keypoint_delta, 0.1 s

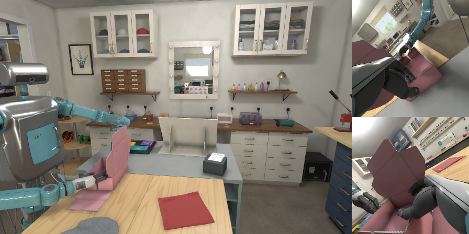R -401 508 923, 19 14 97, 98 -13 -17, 53, tips 18 14 125, 21 81 126, 5 82 126. L -374 498 1147, -1 98 -17, 6 17 98, 24, tips 15 -27 125, 21 -66 125, 4 -66 125. Base. Camera 585, 0 22 97, 100 1 0

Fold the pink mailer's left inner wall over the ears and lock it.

R500505500496500501505500499t497499500i500500500m499500500 L501512501499501505499500496t500500499i500500500m500499499 B500500500
